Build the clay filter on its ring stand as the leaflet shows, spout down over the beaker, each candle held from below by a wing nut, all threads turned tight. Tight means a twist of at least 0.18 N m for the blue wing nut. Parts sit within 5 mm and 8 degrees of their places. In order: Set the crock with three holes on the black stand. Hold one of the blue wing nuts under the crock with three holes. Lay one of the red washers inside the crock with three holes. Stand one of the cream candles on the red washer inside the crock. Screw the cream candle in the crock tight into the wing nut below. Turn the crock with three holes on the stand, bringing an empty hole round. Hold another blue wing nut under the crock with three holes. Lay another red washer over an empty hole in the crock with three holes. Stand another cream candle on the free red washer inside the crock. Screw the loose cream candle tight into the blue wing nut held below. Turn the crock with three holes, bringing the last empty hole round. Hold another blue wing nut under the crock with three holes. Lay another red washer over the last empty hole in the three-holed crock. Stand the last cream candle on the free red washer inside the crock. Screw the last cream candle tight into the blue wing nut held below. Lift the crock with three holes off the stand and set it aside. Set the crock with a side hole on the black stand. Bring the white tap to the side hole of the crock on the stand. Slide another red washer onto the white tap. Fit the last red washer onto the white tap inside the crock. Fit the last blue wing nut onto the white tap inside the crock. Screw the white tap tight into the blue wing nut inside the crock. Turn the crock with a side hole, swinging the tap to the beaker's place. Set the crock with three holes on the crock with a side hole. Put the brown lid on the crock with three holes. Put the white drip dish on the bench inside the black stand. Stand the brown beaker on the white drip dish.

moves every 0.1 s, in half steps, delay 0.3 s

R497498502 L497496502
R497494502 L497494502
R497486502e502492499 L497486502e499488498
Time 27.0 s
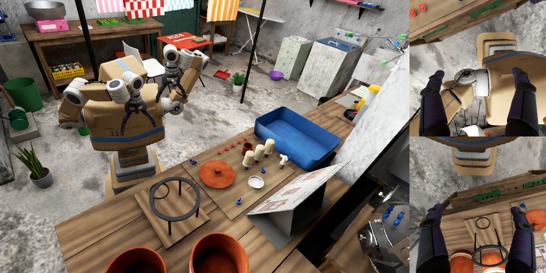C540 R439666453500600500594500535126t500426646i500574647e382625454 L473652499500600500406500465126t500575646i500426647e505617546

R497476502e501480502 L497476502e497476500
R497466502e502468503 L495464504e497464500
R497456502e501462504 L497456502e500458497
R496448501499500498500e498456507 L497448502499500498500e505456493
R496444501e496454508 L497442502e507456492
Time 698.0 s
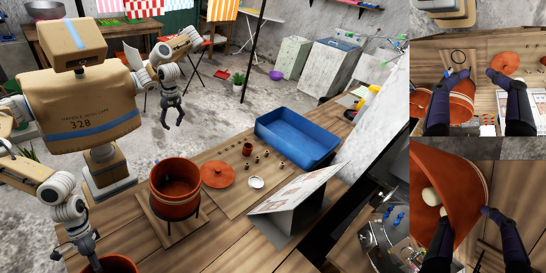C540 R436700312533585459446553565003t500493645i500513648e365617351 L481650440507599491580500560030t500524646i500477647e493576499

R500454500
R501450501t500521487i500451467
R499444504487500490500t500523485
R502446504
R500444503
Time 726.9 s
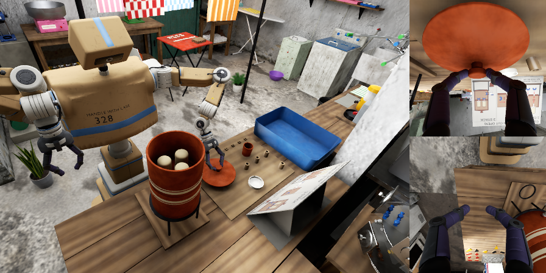C540 R401650372507599490578500562030t500477646i500523646e341575374 L538705436540577450578500563029t500522645i500477646e534623515

L494372494500508500500e485436516
L493368493500510500500e482440516
L491372494501510499500e483446517
L493370493500512497500e479446513
L493370493499512499500e477450509
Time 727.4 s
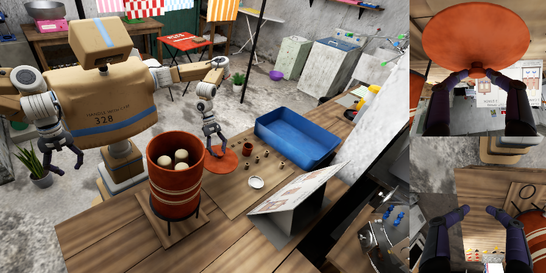C540 R401650372507599490578500562030t500477646i500523646e341576374 L537674435536577447582500557029t500522645i500477646e531608520

L491370492500512500500e475444509
L490370493500512500500e470440505
L490370493499512499500e469442500
L490370493499512499500e469446495
L490372493499512499500e466446486
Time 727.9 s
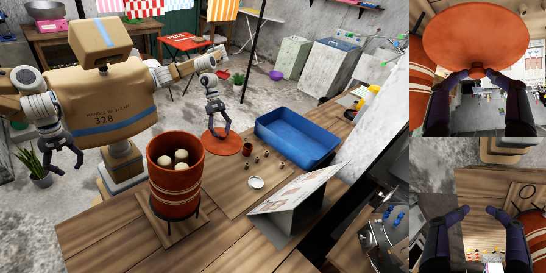C540 R401650372507599490578500562030t500477646i500523646e341576374 L536646434531577444587500549029t500522645i500477646e525594524

L484374485499512499500e455436481
L476378473499512499500e447432468
L457398452499512499500e450438448
L440426433499512499500e454450433
R497498500 L430456417499512499500e461464425
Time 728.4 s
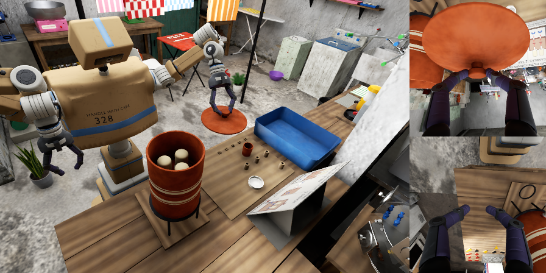C540 R401650372507599490578500562030t500477646i500523646e341576374 L532611430524577441593500538029t500522645i500477646e514579520

L423478410499512499500e464474423
L423490410500512500500e467482423
L421494412500512500500e462486421
L421494412497510500500e457492418
L421494412497510500500e450496417
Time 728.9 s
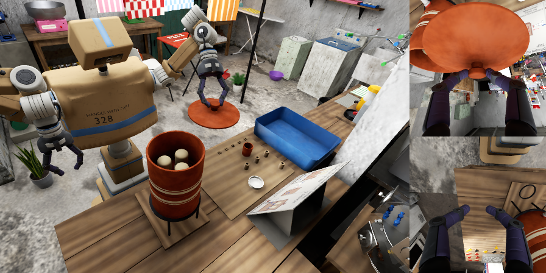C540 R401650372507599490578500562030t500477646i500523646e341575374 L515602408518577439596499527029t500522645i500477646e504569501

L421492412497510500500e441500414
L427494417499510499500e437506419
L443504435499508499500e454512435
L464512459e480518458
L486518486497502500500e505514480
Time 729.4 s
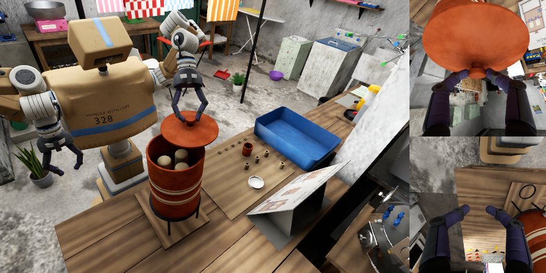C540 R401650371508599490578500562030t500477646i500523646e341575374 L497602386512577438598500519029t500522645i500477646e489568479

L499518501e517510497
L503508508e513506501
Le503504497
hold
L499492504
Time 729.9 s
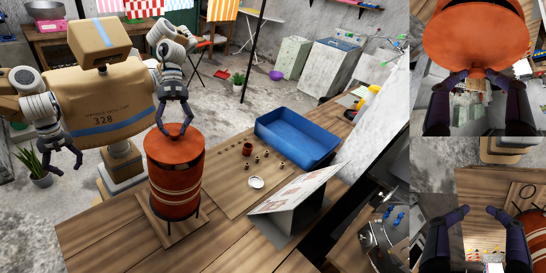C540 R401650372508599490578500562030t500477646i500523646e341575374 L490607378511577437599499516029t500522645i500477646e489571475

hold
hold
hold
hold
hold
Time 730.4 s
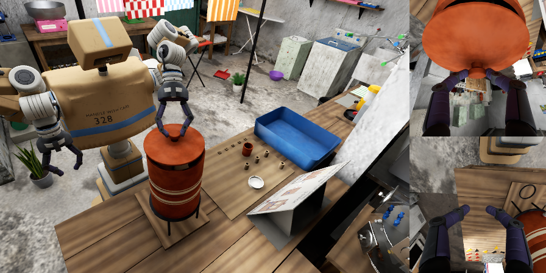C540 R401650371508599490578500562030t500477646i500523646e341576374 L490607378511577437599499516029t500522645i500477646e489571474

L503500506
L504508504499500501500
L506514506
L504512507
L503504506
hold
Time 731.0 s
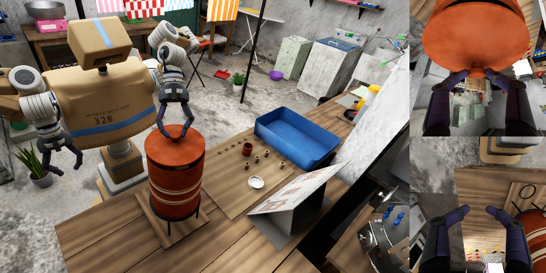C540 R401650371508599490578500562030t500477646i500523646e341576374 L491609378510577437599500516029t500522645i500477646e491572475

L497500506
L497504506
L500508506
L501506504
L500502506
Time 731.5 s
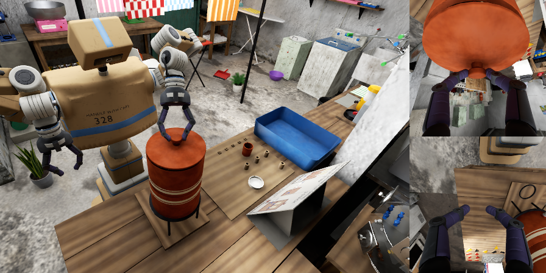C540 R401650371508599490578500562030t500477646i500523646e341576374 L491612378510577437599500516029t500522645i500477646e493573475

hold
hold
hold
L500498503t500478491i500532486
Lt500492498i500512497
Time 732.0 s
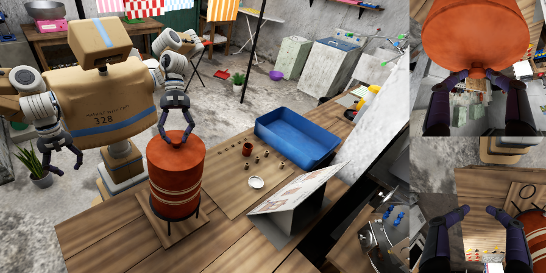C540 R401650371508599490578500562030t500477646i500523646e341576374 L491614378510576436599500516029t500522645i500476646e494574475

Lt500501500i500499500
Lt500503500i500497500
Lt500505500i500496500
Lt500508500i500494500
hold
Lt500504500i500497500
L499494507
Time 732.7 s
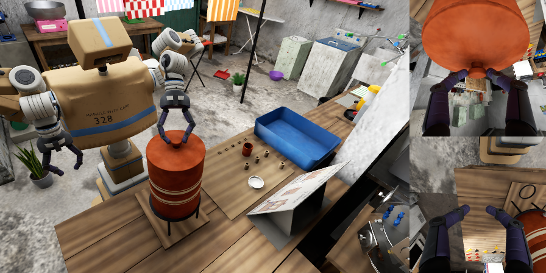C540 R401650371508599490578500562030t500477646i500523646e341576374 L491614378510576436599500516039t500528646i500472647e494574475

L497472514
L497448523
L496438527
L496442524
L496464516
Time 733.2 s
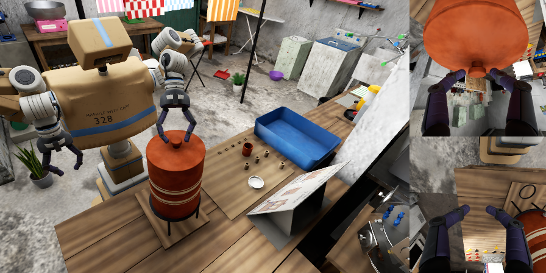C540 R401650371508599490578500562030t500477646i500523646e341576374 L491611379510576436599500516046t500532646i500469647e492572476

L499484507
hold
hold
hold
hold
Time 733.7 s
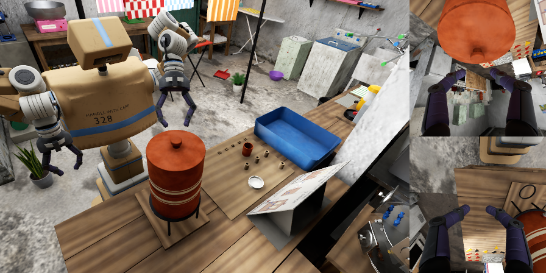C540 R401650371508599490578500562030t500477646i500523646e341576374 L490601382510577436599500516046t500532646i500469647e488569478

L501498507
hold
L501500507
hold
hold
hold
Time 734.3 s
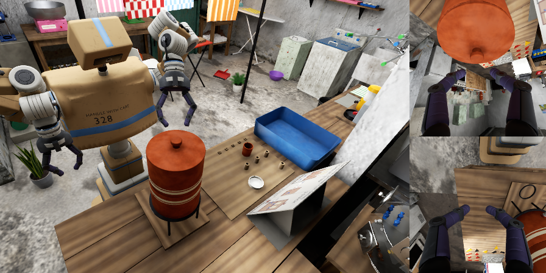C540 R401650371508599490578500562030t500477646i500523646e341576374 L490601383510576436599500516046t500532646i500469647e489569478

L510482527499500501500t500512500i500488500
L526470553499498504500t500523500i500477500
L552480573497496506500e544494563
L571498579497494506500
L584508580496494507500
